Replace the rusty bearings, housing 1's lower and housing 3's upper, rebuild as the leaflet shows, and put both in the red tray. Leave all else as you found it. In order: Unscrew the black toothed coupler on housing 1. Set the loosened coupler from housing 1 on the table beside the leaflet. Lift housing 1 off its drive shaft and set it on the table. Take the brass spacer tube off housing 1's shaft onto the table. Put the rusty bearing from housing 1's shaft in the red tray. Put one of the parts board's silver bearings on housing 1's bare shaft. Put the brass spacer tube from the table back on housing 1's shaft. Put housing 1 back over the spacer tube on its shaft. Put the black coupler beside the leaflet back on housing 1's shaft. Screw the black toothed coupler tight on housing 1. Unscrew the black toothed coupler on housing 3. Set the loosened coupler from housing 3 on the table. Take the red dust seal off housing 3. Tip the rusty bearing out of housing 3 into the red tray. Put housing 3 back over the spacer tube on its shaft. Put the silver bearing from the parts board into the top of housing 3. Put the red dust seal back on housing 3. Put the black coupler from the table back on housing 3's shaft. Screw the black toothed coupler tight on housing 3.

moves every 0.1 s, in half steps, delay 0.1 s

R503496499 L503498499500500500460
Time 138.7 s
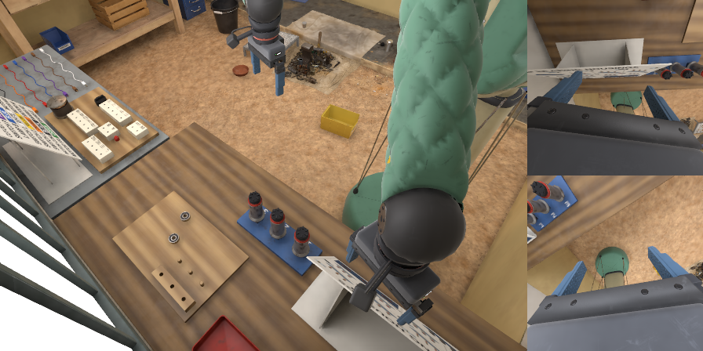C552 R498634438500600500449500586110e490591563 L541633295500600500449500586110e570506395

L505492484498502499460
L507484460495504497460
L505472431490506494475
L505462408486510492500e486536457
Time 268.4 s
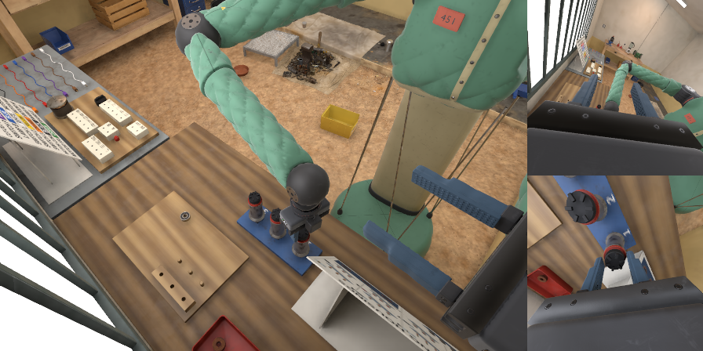C552 R517686347500600500574500567041e456603454 L527560291436510576572474564060e622647310

R503496500500392500500
R503498500500392500500
R503496500500394500500e503482482
R501496502500392500500
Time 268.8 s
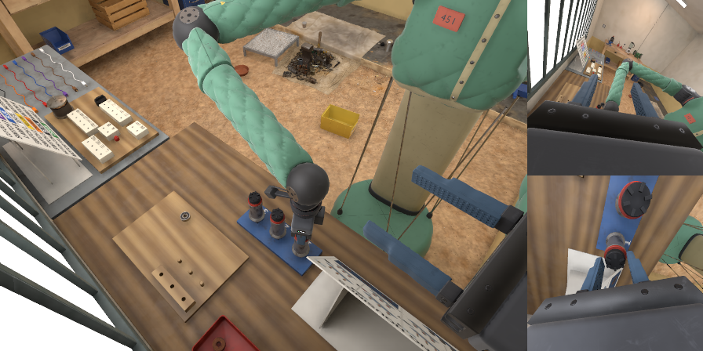C552 R517685347500600500512500599041e456600453 L527560291436510576572474564060e622647310

R501498502500394500500
R503498500500392500500
R504496502501394502500e503484482
R504496502501394502500
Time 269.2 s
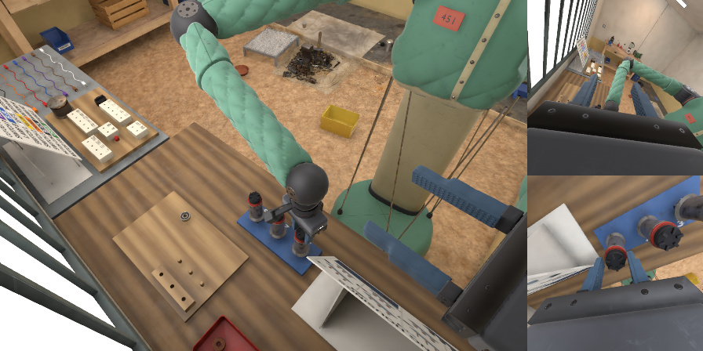C552 R517685347500600500429500570041e456594452 L527560291436510576572474564060e622647310

R503496500500394500500
R503498500500392500500
R501496502500392500500e504488483
R501496502500394500460
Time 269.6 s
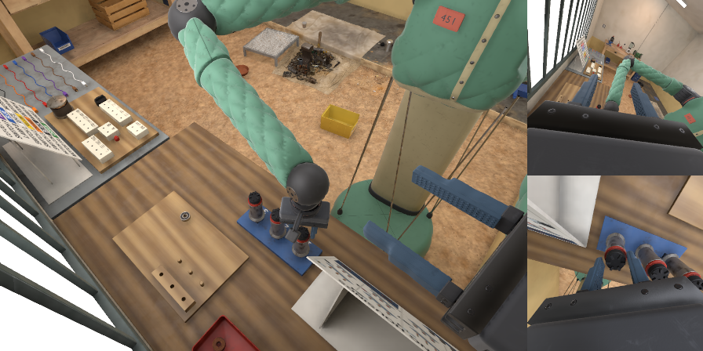C552 R517685347500600500400500498041e456590450 L527560291436510576572474564060e622647310

R503496500500428500500
R503498500501472502500
hold
R501498502500500500500
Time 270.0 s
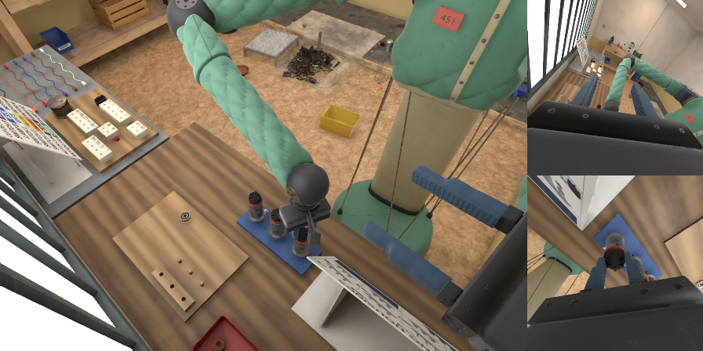C552 R517685347500600500406500466033e456589450 L527560291436510576572474564060e622647310

hold
hold
hold
hold
R501498502500546500500
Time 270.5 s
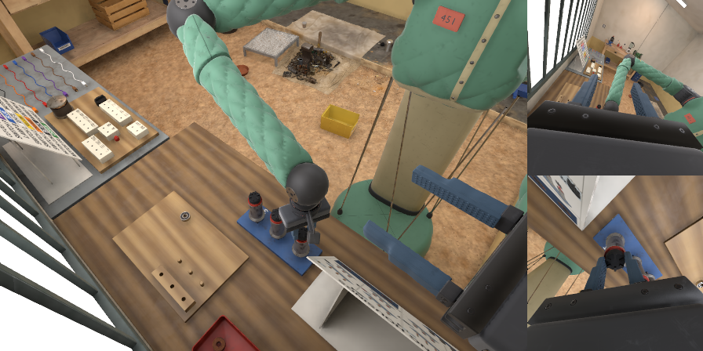C552 R517685347500600500406500466032e456589450 L527560291436510576572474564060e622647310

R501498502500590500500
R503498500501606502500e504518492
R504498502501608502500
R504498502500606500500
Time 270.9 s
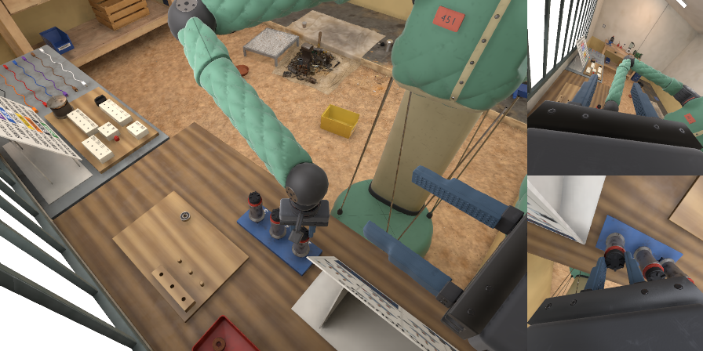C552 R517685347500600500404500528033e456592451 L527560291436510576572474564060e622647310

R501498502500608500500
R503498500500608500500e505522493
R504498502500608500500
R504498502500606500500
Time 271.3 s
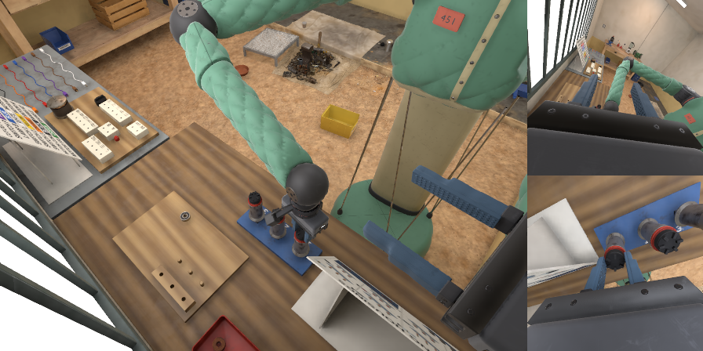C552 R517685347500600500454500589033e456596452 L527559291436510576572474564060e622646310

R503498500500608500500
R503498500500608500500e503522497
R503498500500606500500
R504498502500608500500
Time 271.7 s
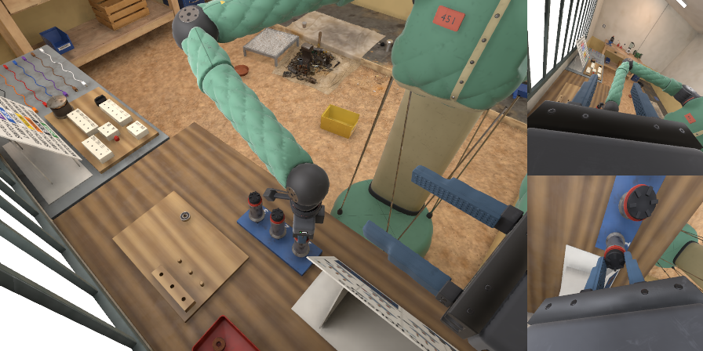C552 R517685347500600500533500594033e456600453 L527560291436510576572474564060e622647310

R504498502500608500500
R501498502500608500500e504524499
R501498502499608498500
R503498500500608500500
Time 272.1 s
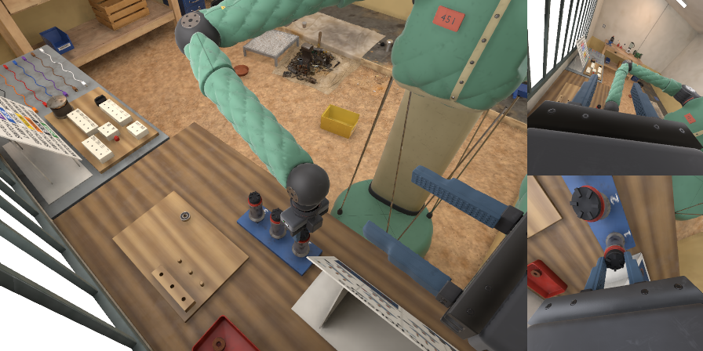C552 R517685347500600500587500550033e456604454 L527560291436510576572474564060e622646310

R504498502500608500500
R503498500500608500500e506524495
R503498500500608500500
R503498500500612500500
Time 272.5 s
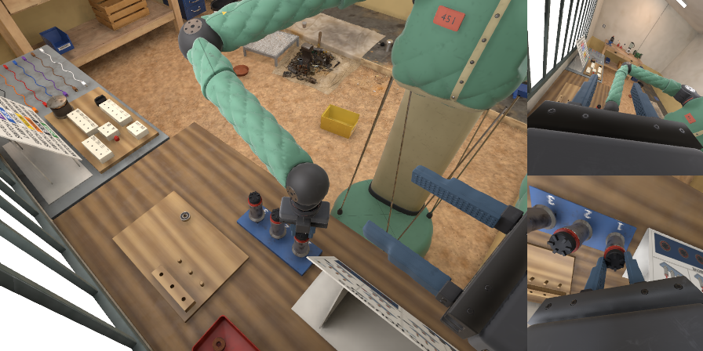C552 R517685347500600500596500472033e457609456 L527560291436510576572474564060e622647310

R503498500500614500500
R503498500499614498500e509530498
R503498500500614500500
R503498500500612500500
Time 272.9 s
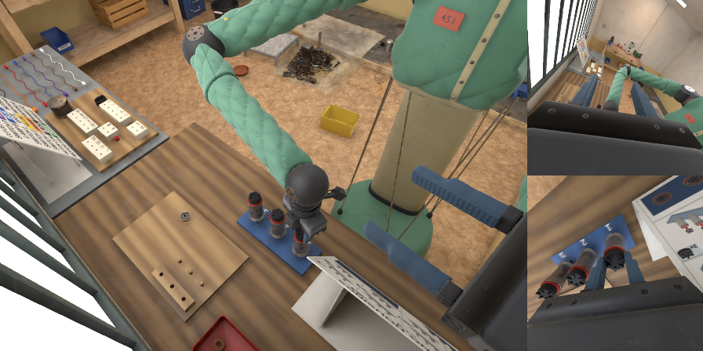C552 R517685347500600500533500405033e458615458 L527560291436510576572474564060e622646310

R503498500498612501500e509530498
R503498500498612501500
R503498500500612500514
R503498500500576500509
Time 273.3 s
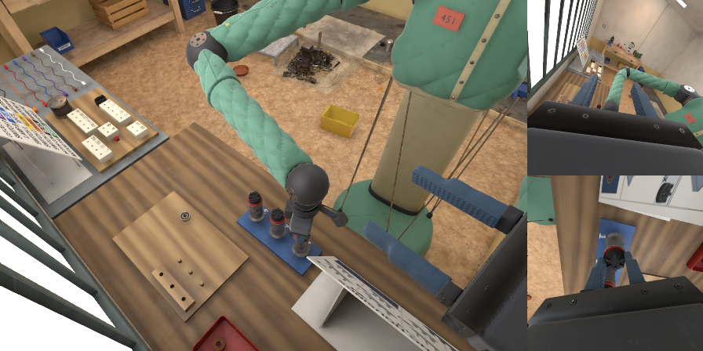C552 R517686347500600500460500408032e459620459 L527560291436510576572474564060e622647310

R503498500500532500500
hold
hold
hold
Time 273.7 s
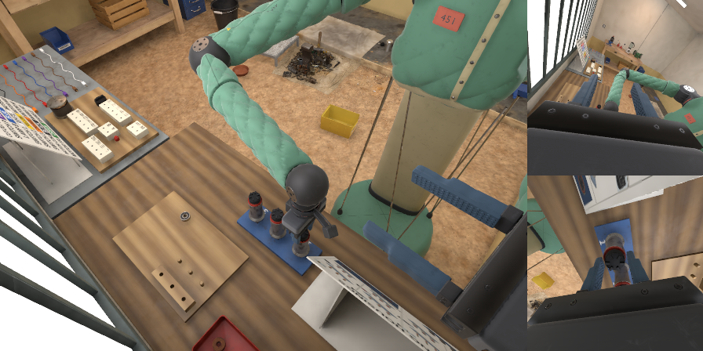C552 R517686347500600500432500427041e460623459 L527560291436510576572474564060e622647310

R503472503
R499446506500502500505e493476495
R481436521500504500500
R462440539500508500500
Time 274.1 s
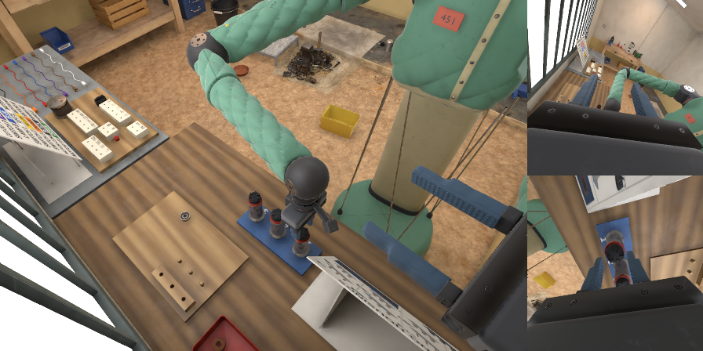C552 R516679348500600500431500427045e459620460 L527560291436510576572474564060e622647310

R445452556500512500500
R436468564500512500500
R431482568500514500500
R433488566500514500500e489482577
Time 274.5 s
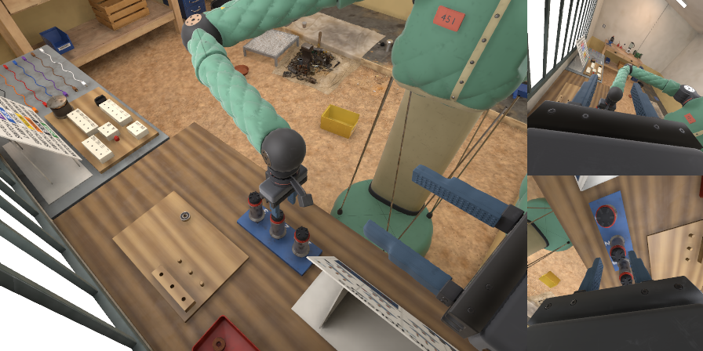C552 R502670362500600500425500434046e454613479 L527559291436510576572474564060e622647310

R433496566500514500500e493482573
R439506561501512502500e497490568
R450522549501510502500e501500551
R472534531500506500500
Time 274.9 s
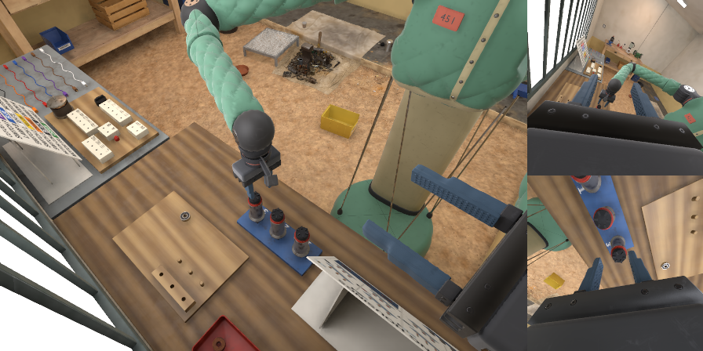C552 R488672374500600500419500441046e453610495 L527559291436510576572474564060e622647310

R487530516
R498520504
R502510499
R504504499
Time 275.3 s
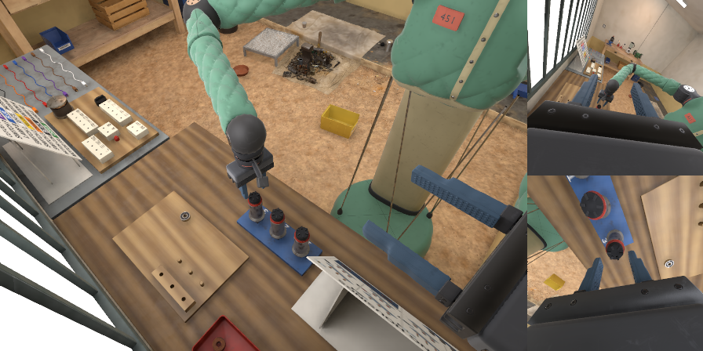C552 R486678376500600500418500442046e453612498 L527560291436510576572474564060e622646310

hold
R503498500
hold
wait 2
R504518502
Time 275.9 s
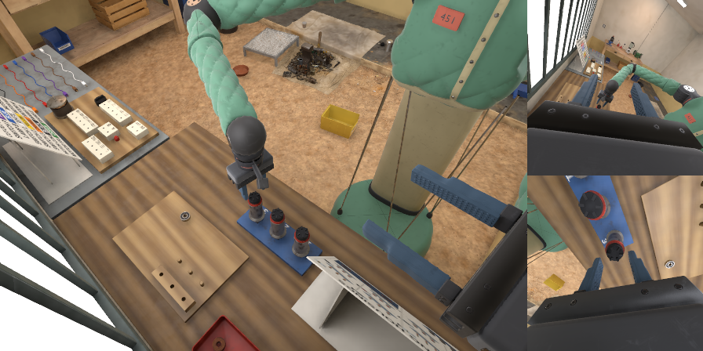C552 R486678376500600500418500442046e453612498 L527560291436510576572474564060e622646310

R504536502
R504536502
R503522500
R503512500
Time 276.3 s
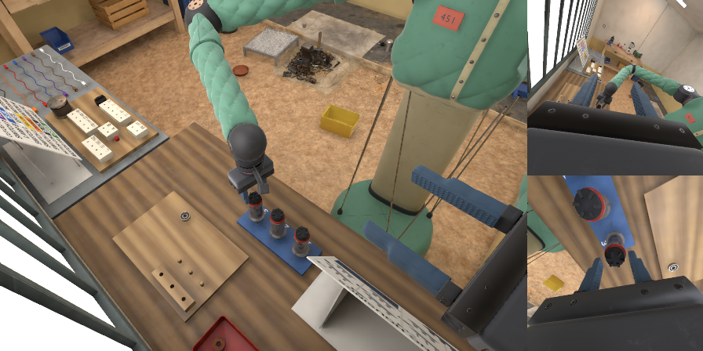C552 R486685376500600500418500442046e454615498 L527560291436510576572474564060e622646310

hold
hold
R503496500500502500460
R503496500500502500460
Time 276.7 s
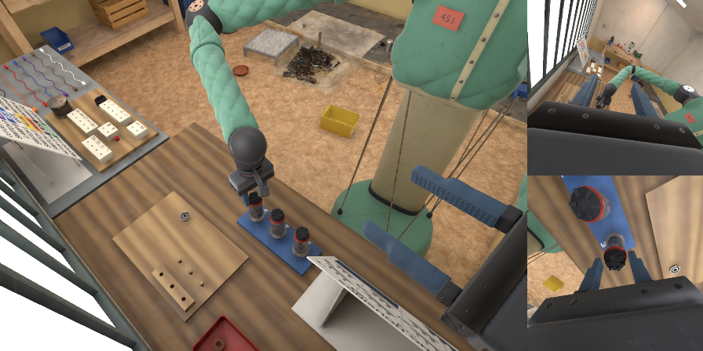C552 R486686376500600500418500442046e454615498 L527560291436510576572474564060e622646310

R503496500500500500460
R503496500501500502467
hold
R503496500500500500500
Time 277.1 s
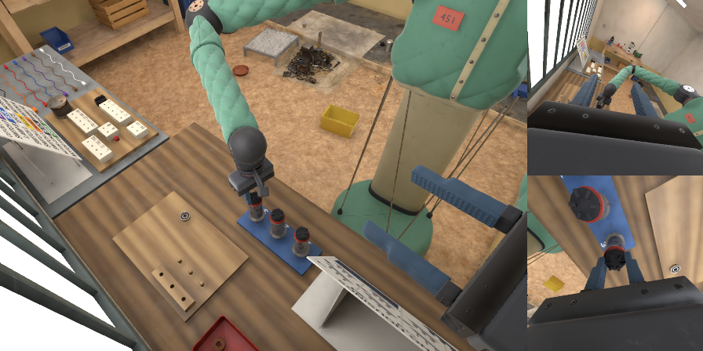C552 R486686376500600500418500443032e454615498 L527560291436510576572474564060e622646310

hold
hold
hold
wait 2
R503496500500454500500
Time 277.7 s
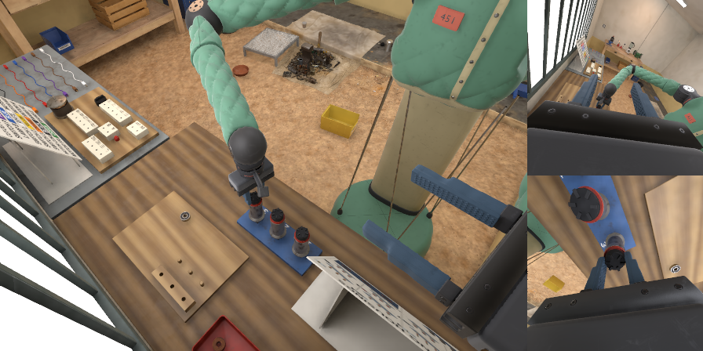C552 R486686376500600500418500443032e454615498 L527560291436510576572474564060e622646310

R503496500500408500500e496488485
R504496502500394500500
R504496502500390500500
R506496501500388500500e496486483
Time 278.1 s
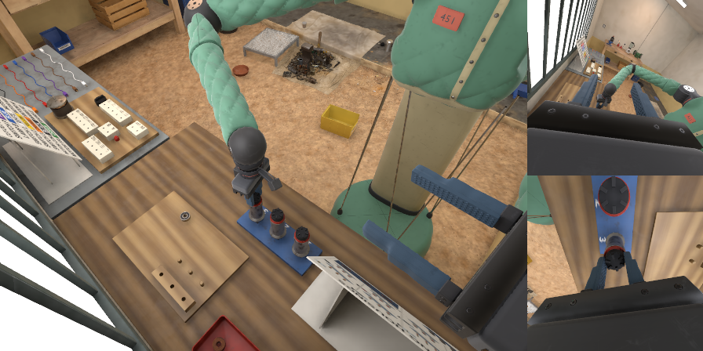C552 R486686376500600500457500410031e453613497 L527560291436510576572474564060e622647310

R504496502500390500500
R504496502500390500500
R504496502500390500500e497490484
R504496502500392500500
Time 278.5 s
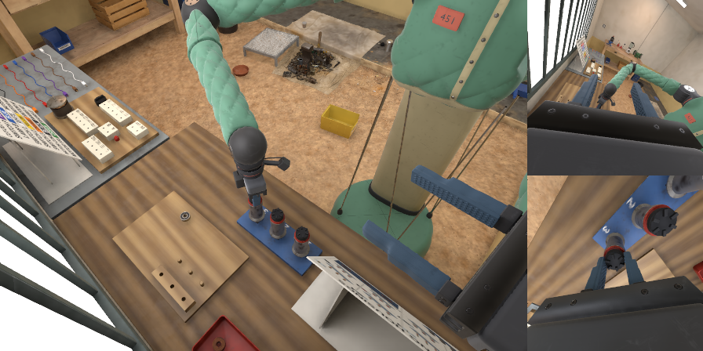C552 R486686376500600500538500408031e453610497 L527560291436510576572474564060e622647310

R504496502500394500500
R504496502500390500500e497488484
R504496502502390499500
R503496500502394499500
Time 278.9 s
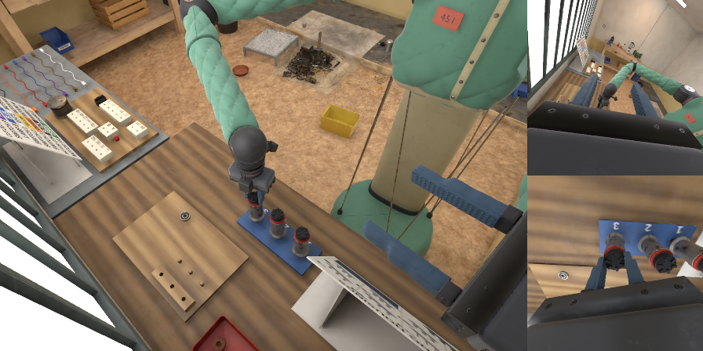C552 R486686376500600499594500465031e452606496 L527560291436510576572474564060e622647310

R503496500502392499500e497490481
R504496502500390500500
R504496502500390500500
R501496502503392500500e497490481
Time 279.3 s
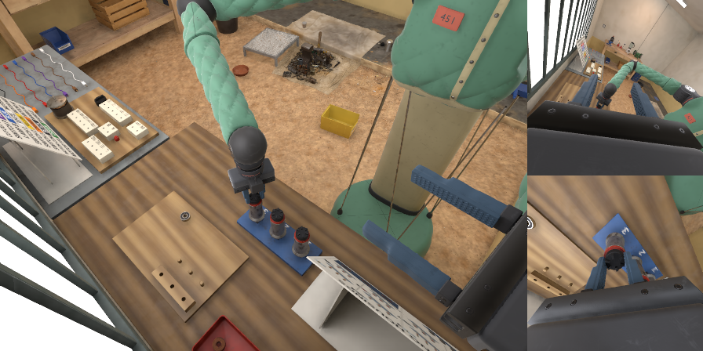C552 R486686376500600500590500543031e451603495 L527560291436510576572474564060e622647310

R501496502503390500500
R503496500500392500500
R503496500500392500500e497488481
R503496500501392502500
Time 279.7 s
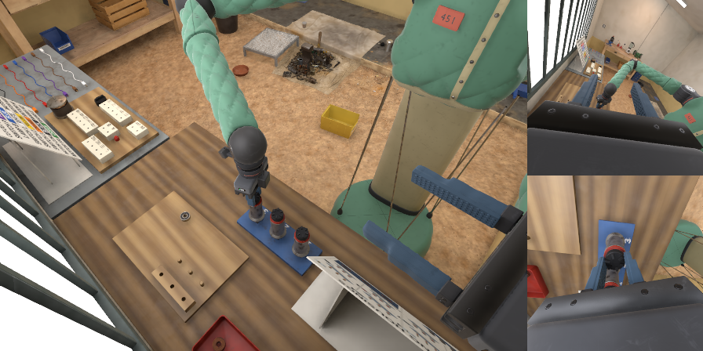C552 R486686376500600500530500595031e451601495 L527560291436510576572474564060e622647310

R503496500501394502500
R503496500500392500500
R501496502500392500500e499488483
R503496500501394502500
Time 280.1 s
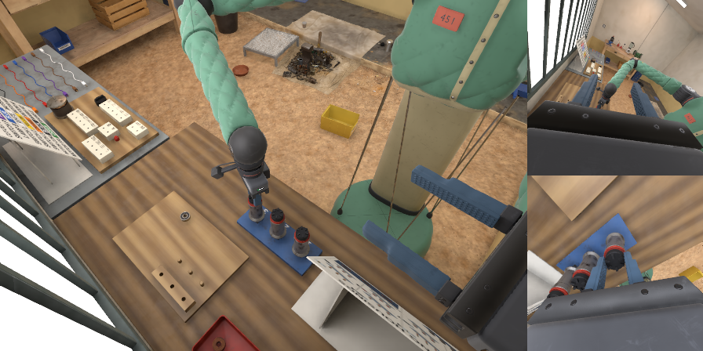C552 R486686376500600500451500587031e450598494 L527560291436510576572474564060e622647310

R503496500501392502500
R503496500500392500500
R503496500500394500500e499490483
R503496500500414500514
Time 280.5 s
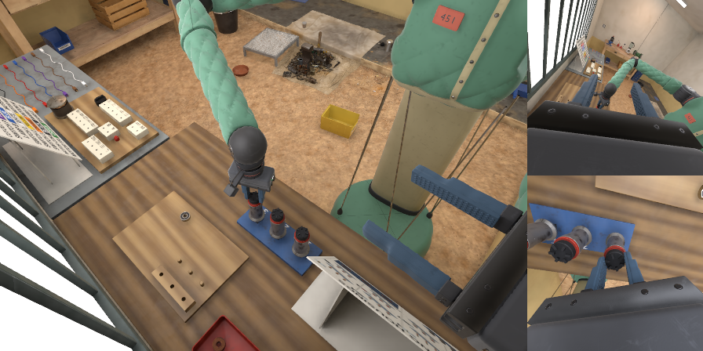C552 R486686376500600500401500514031e450594492 L527560291436510576572474564060e622646310

R503496500500456500509
hold
hold
hold
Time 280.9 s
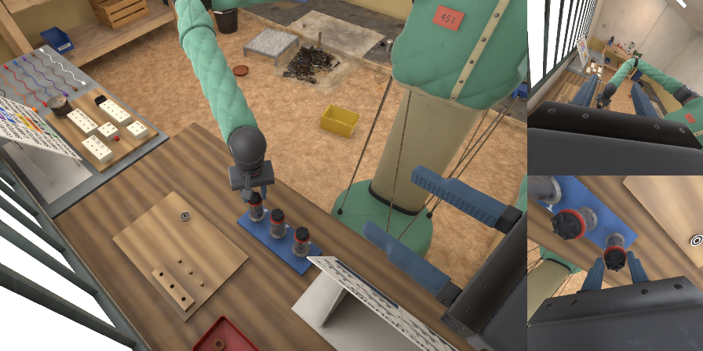C552 R486686376500600500401500485040e450593492 L527560291436510576572474564060e622646310

hold
R503496500501544502500
R504496502501590502500
R504498502500608500500e502518490
R501498502498610501500
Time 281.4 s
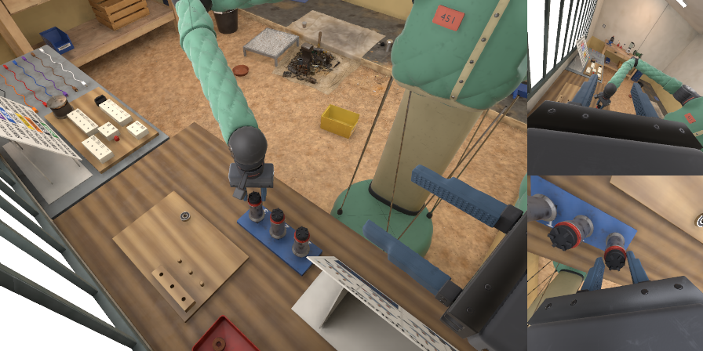C552 R486685376500600501401500517040e450594492 L527560291436510576572474564060e622646310

R503496500498608501500
R503498500500610500500e501514492
R503496500500608500500
R503496500500608500500
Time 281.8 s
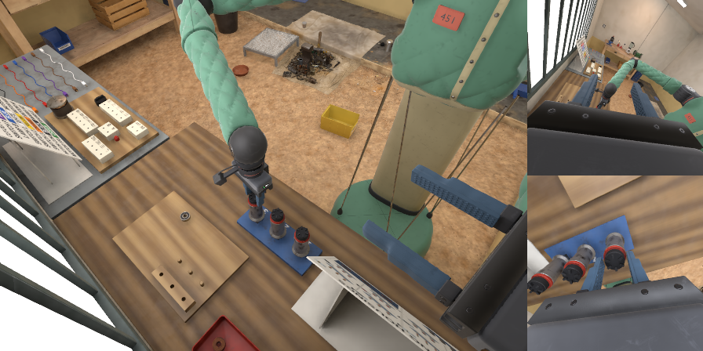C552 R486686376500600500454500589040e450597493 L527560291436510576572474564060e622647310

R503496500500610500500
R503498500500606500500e502518490
R503498500500608500500
R503496500500608500500
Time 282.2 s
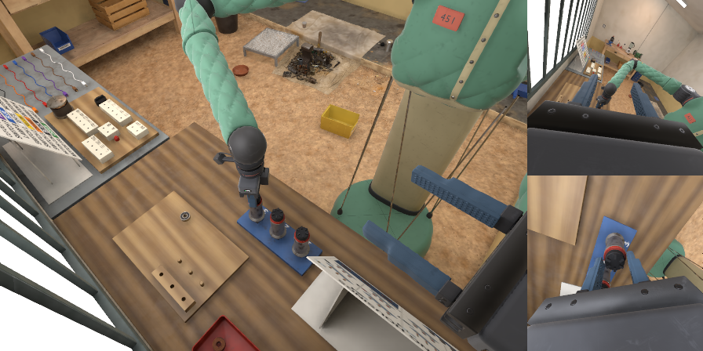C552 R486686376500600500524500597040e451600494 L527560291436510576572474564060e622647310

R504496502500610500500e502514490
R503496500500608503500
R504498499500608503500
R506498501500608500500
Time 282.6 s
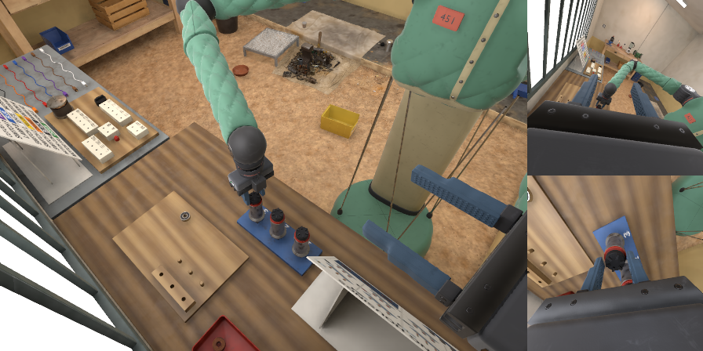C552 R486685376500600500587500550040e451602495 L527560291436510576572474564060e622646310

R503496500500608500500e502516493
R501498502500608500500
R502496499498610501500
R503496500500608500500e504520492
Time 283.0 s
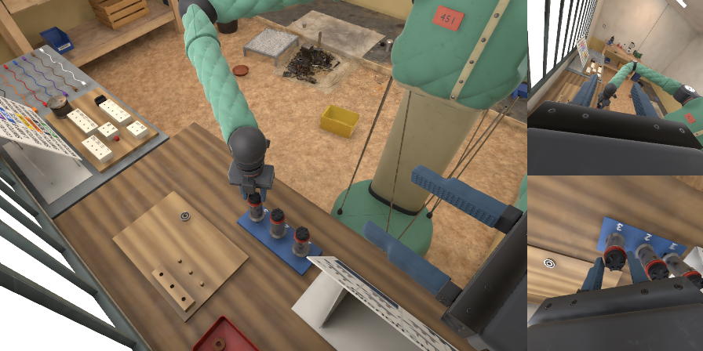C552 R486686376500600500592500461040e452607496 L527560291436510576572474564060e622647310

R504498502500608500500
R503496500501610502500e502516490
R503498500500608500500
R504496499500604500460
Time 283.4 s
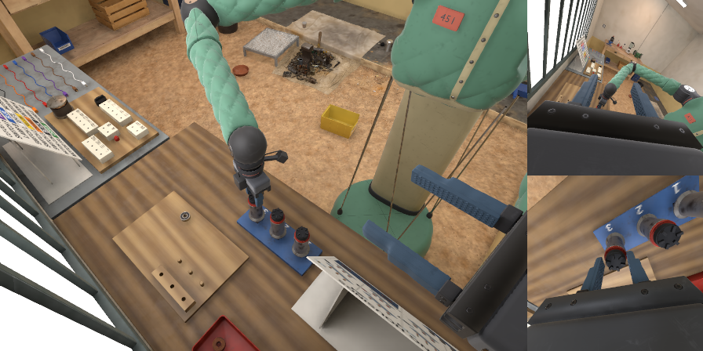C552 R486686376500600500544500410040e452609496 L527560291436510576572474564060e622647310

R504498502500572500500
hold
hold
R503498500501498502500
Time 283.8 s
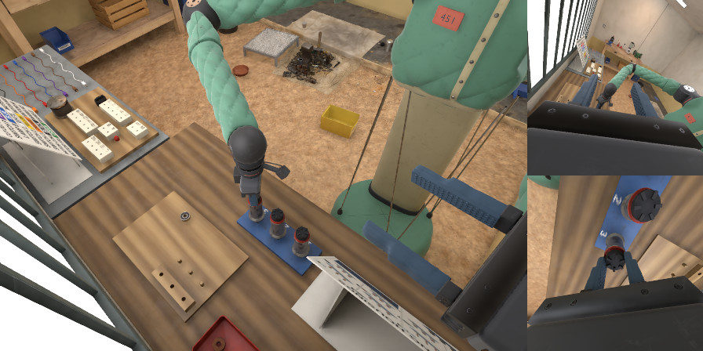C552 R486685376500600500493500400032e453611497 L527560291436510576572474564060e622647310

R503498500501464502500e497494484
R503498500500420500500
R501498502500398500500
R503498500500390500500e497490484
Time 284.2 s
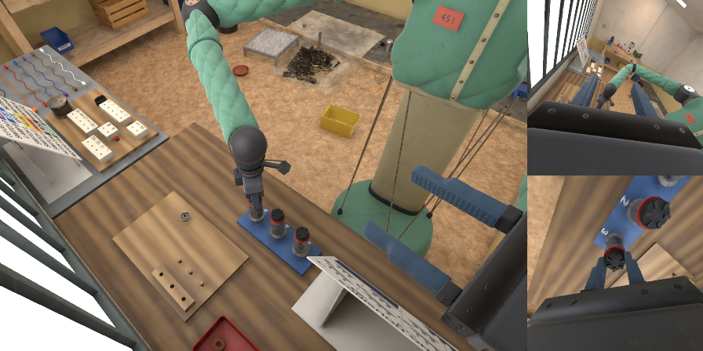C552 R486685376500600500521500402032e453610497 L527560291436510576572474564060e622647310

R503498500500392500500
R503498500500392500500
R503498500500392500500e497490484
R503498500500394500500
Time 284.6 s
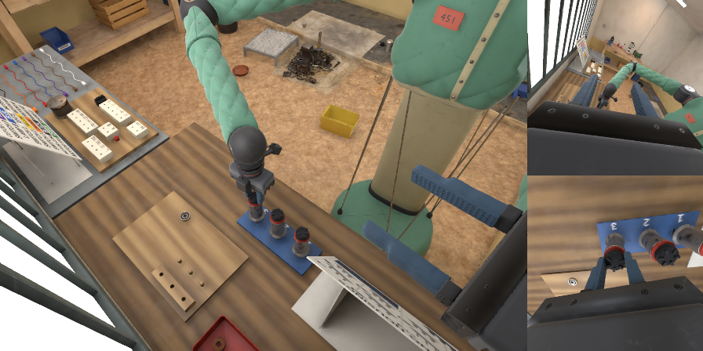C552 R486685376500600500586500449032e452607496 L527560291436510576572474564060e622646310

R503498500500392500500
R503498500500392500500e497488484
R503498500500390500500
R503498500500392500500
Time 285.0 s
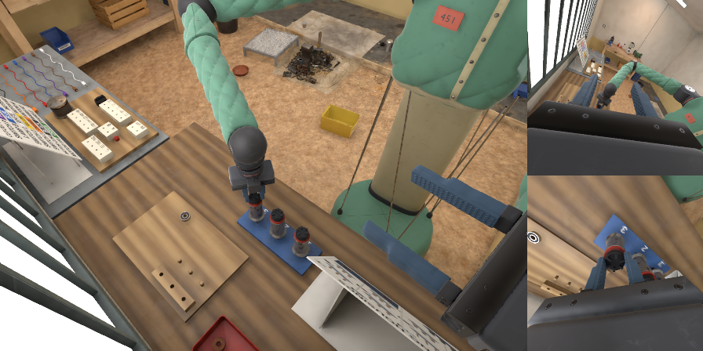C552 R486685376500600501593500538032e451602495 L527560291436510576572474564060e622646310

R503498500499394498500
R503498500499392498500e498492486
R506498501500392500500
R506498501500390500500
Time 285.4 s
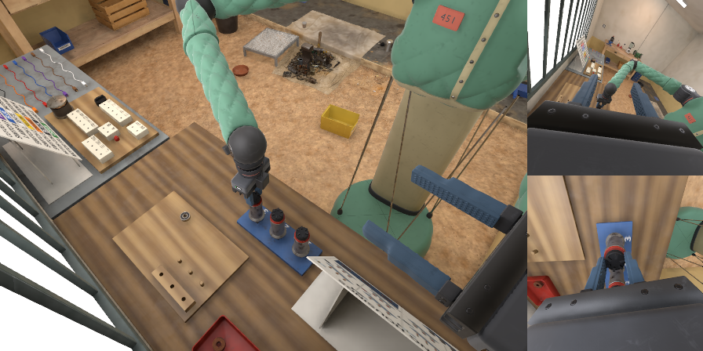C552 R486685376500600500536500593032e451600494 L527560291436510576572474564060e622647310

R503498500500392500500e499492483
R503498500500390500500
R504498502500392500500
R504498502500394500500e499490483
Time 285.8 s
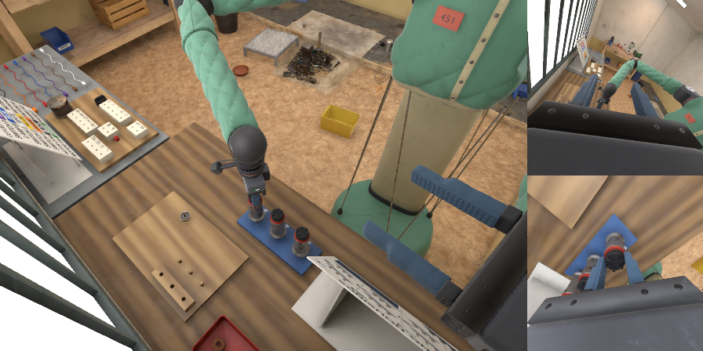C552 R486685376500600500465500594032e450598494 L527560291436510576572474564060e622647310

R503498500502392499500
R503498500502390499500
R504498502500392500500e498492486
R504498502500392500514
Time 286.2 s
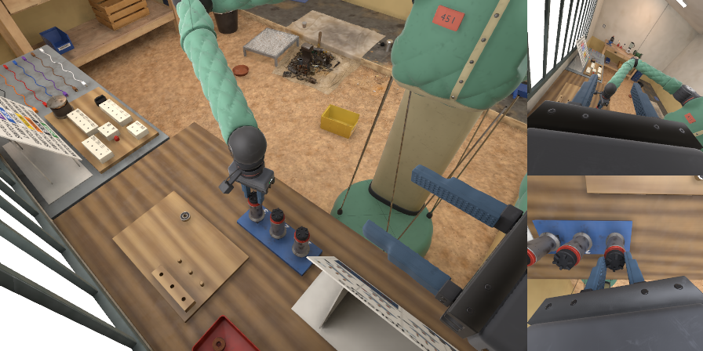C552 R486685376500600500405500531032e450594492 L527560291436510576572474564060e622647310

R504498502500420500508
R504498502500464500500
hold
hold
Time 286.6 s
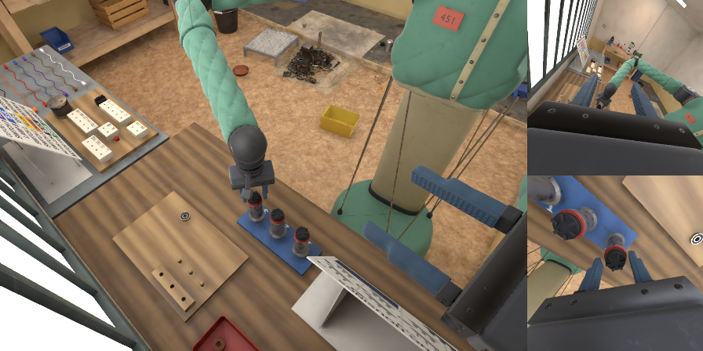C552 R486685376500600500401500485040e450593492 L527560291436510576572474564060e622647310

R503496500
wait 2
R503496500501544502500
R503496500500590500500e501510486
R503498500500606500500
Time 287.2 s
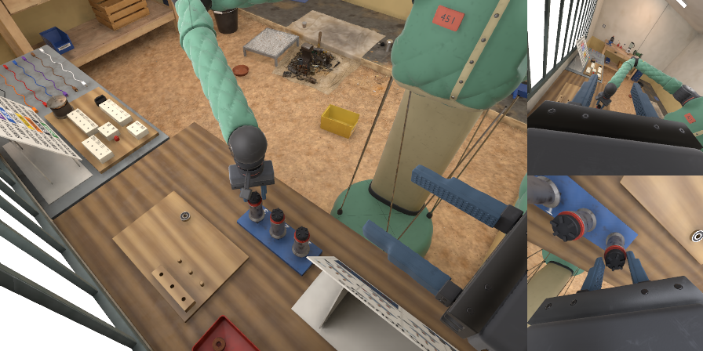C552 R486685376500600500400500507040e450594492 L527560291436510576572474564060e622647310

R503496500500608500500
R503496500500608500500
R501496502500608500500e502516490
R503498500500606500500
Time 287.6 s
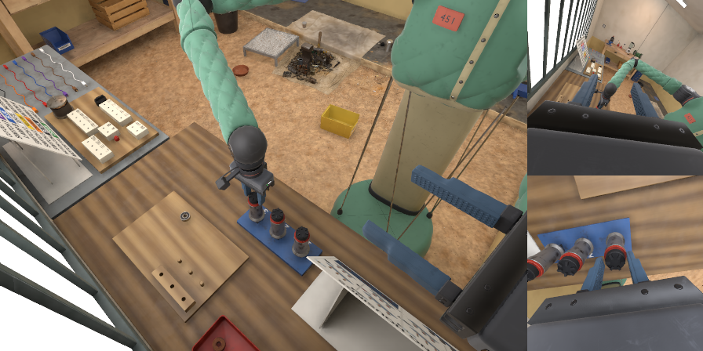C552 R486685376500600500437500578040e450597493 L527560291436510576572474564060e622647310

R503498500500608500500
R503498500500610500500e502518490
R503496500500606503500
R503496500501608502500
